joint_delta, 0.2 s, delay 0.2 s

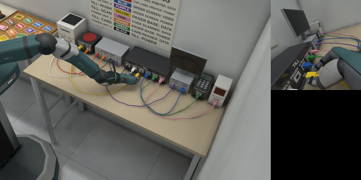R joints -45 76 68 -31 73, 600 586 894, 7 88 -46, 100 -9 -2, 5, tips 15 32 125, 16 59 126, 6 45 64. Torso joints 711. Base. Camera 1048 -478 2039, -26 62 -74, 89 45 6

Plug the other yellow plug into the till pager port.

R495510463550501495t501507499i501493498m501499501
